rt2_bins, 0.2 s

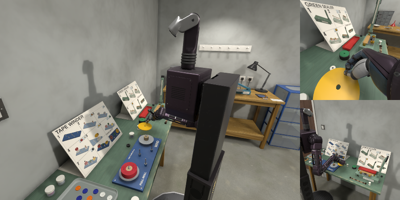R 406 -165 96, 55 28 -79, 46 -89 0, 8, tips 13 29 104, 20 48 106, 5 50 105, -9 35 47, -18 35 43. Base. Camera -209 622 686, 56 -74 -38, -80 -60 1

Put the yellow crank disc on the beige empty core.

0 127 129 129 128 128 128 255 128 128 128 128 128 128 128 128 128 128 128 128 128 128 128 128 128 128
